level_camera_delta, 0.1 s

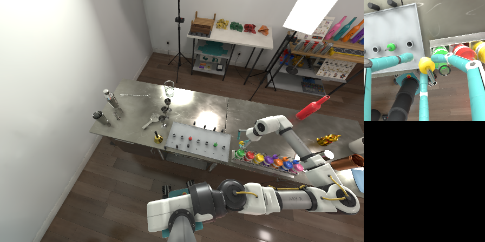R 409 917 354, -6 100 7, 57 10 -81, 35, tips 0 -29 200, 18 10 202, -20 10 202. Base. Camera 1146, -1 87 50, 100 1 0

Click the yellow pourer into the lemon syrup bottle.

R514483495492500493485i496499499m504500499 B500500500
